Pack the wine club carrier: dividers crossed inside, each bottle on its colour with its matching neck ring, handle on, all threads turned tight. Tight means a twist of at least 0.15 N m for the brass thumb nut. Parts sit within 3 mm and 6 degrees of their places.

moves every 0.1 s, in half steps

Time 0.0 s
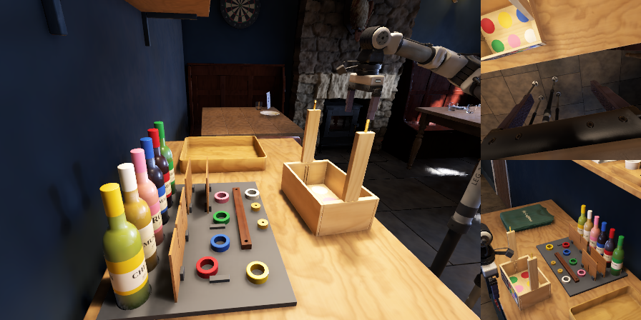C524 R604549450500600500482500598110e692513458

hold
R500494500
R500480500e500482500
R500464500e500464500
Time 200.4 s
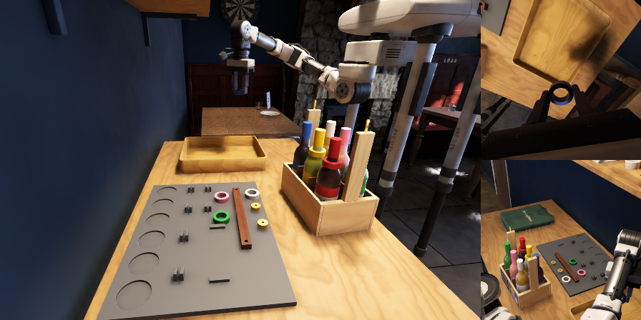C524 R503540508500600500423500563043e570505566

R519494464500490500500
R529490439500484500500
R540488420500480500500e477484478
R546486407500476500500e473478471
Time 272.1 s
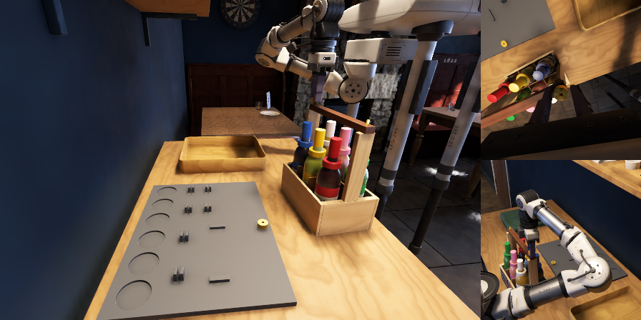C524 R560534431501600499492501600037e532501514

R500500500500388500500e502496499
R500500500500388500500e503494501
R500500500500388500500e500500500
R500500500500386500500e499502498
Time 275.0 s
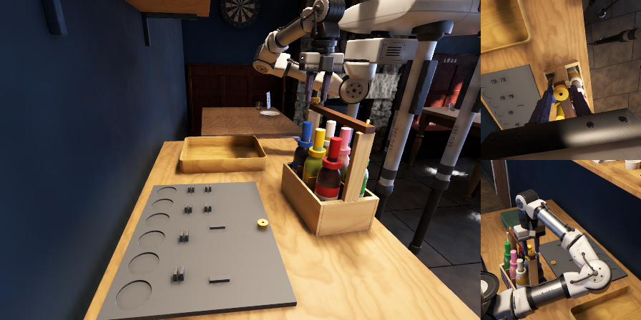C524 R561534431500600500599500514037e529507510

hold
hold
hold
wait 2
R500500500500522500500
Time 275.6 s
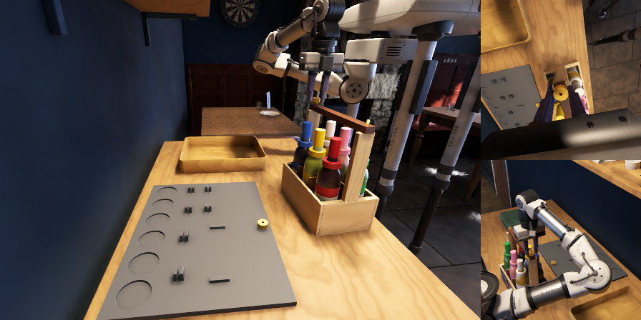C524 R561534431500600500599500513027e529507510

R500500500500548500500e512472515
R500500500500578500500
R500500500500600500500e530442530
R500500500500610500500e537432532
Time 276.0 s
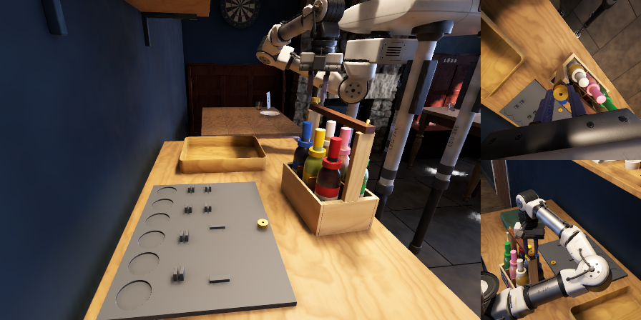C524 R561534431501600500589499454027e533499514

R500500500500612500500e529450522
R500500500500612500500e514476510
R500500500500612500500e500498500
R500500500500612500500e497504497
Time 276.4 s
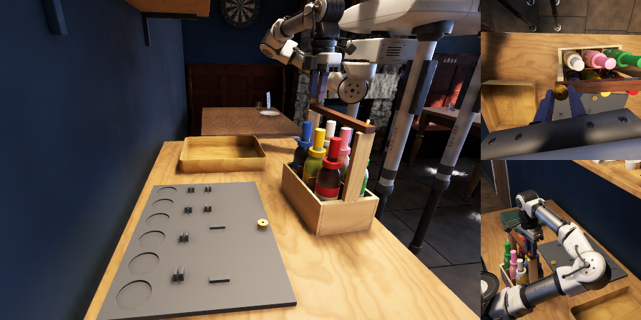C524 R561534431500600499538499407027e536493517

R500500500500612500500e497506497
R500500500502612499500e497504497
R500500500502614499500e500498500
R500500500500614500500e503494501
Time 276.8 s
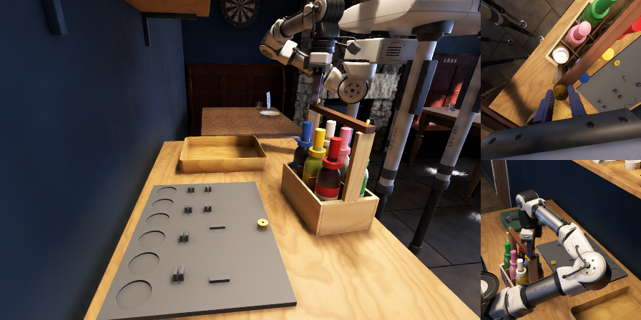C524 R561534431500600499449500414027e536493517

R500500500500612500500e500498500
R500500500500612500500e499502498
R500500500500612500500e502496499
R500500500502612499500e503494501
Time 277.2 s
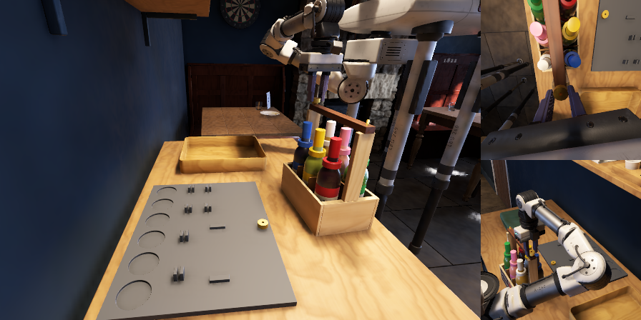C524 R561534431500600499403500477027e536493517

R500500500502612499500e500498500
R500500500500614500500e499502498
R500500500500614500500e495510498
R500500500500612500500e497504499
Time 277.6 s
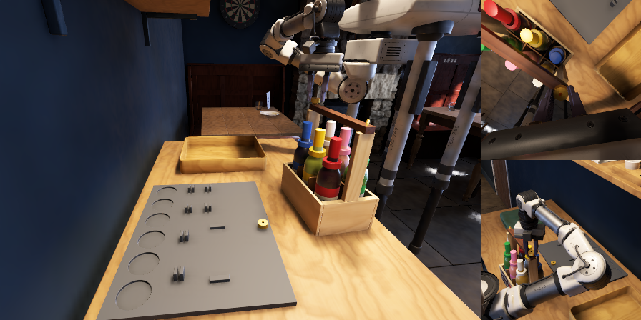C524 R561534431500600500417501555027e536493517

R500500500500612500500e500500500
R500500500500612500500e500500500
R500500500500612500500e497502499
R500500500500614500500e502498499
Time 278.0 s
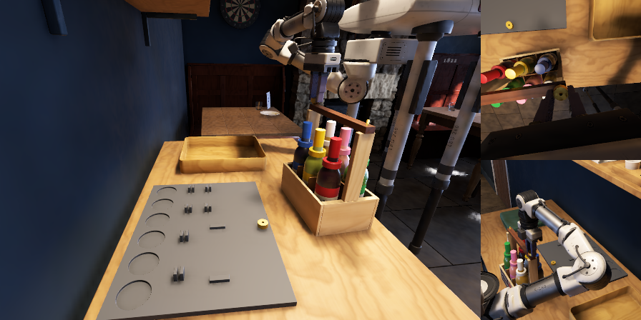C524 R561534431500600499482501598027e536493517

R500500500500614500500e503494501
R500500500500612500500e500498500
R498500501500608500500e510484505
R498500501500590500500e513478506
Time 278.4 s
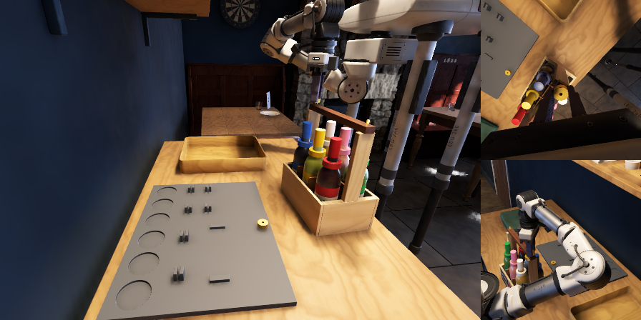C524 R561534431500600499550500587027e537492518

R500500500500566500510e503494501
R500500500502536499509
hold
R500500500500502500500
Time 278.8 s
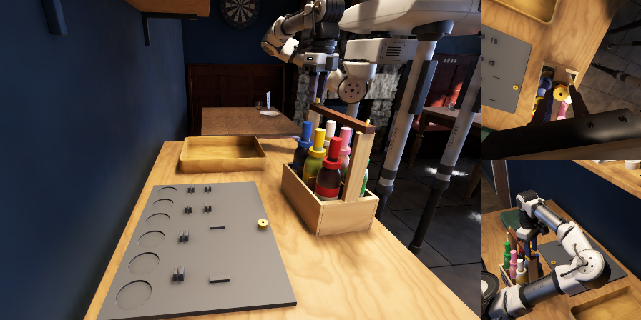C524 R561534431501600500574500567032e538491518

hold
hold
hold
hold
R500500500500478500500
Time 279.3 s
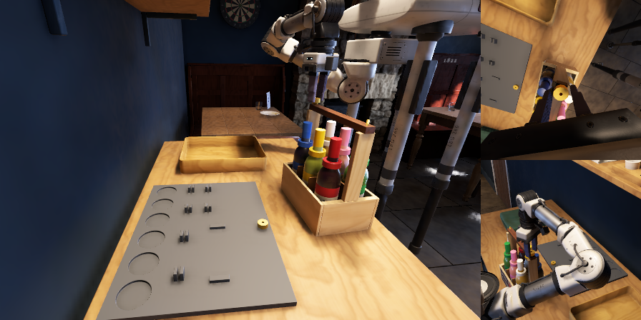C524 R561534431501600499574500567036e538491518

R500500500500452500500
R500500500500422500500
R500500500500400500500
R500500500500390500500e478540480
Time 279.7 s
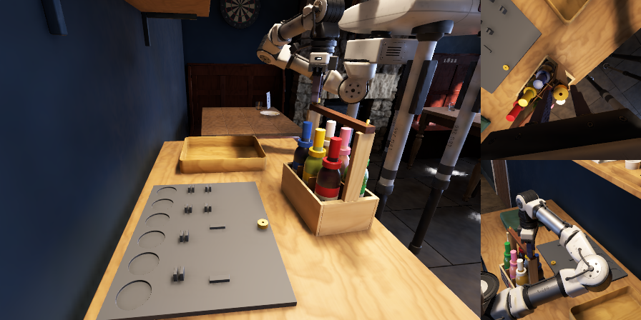C524 R561534431501600499532500595036e532500514

R498500501500388500500e493512492
R500500500500388500500e499500498
R500500500500388500500e499502498
R500500500500388500500e502496499
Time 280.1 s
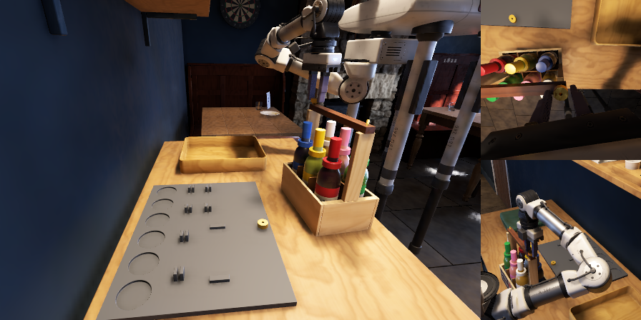C524 R560534431501600500453501588036e531502513

R500500500500388500500e503494501
R500500500500388500500e500498500
R500500500500386500500e497502499
R500500500500386500500e501498502
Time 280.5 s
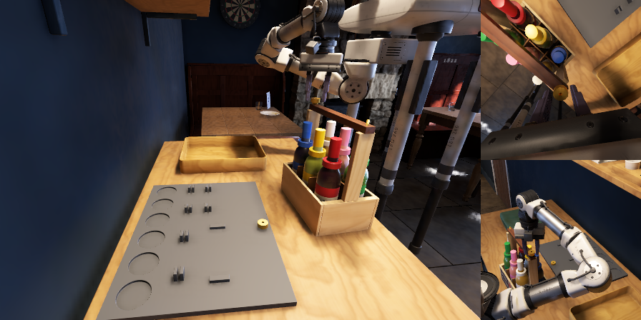C524 R560534431501600500404501527036e531502513

R500500500500388500500e501496504
R500500500500388500500e500500500
R500500500500388500500e498502501
R500500500500388500500e501498502
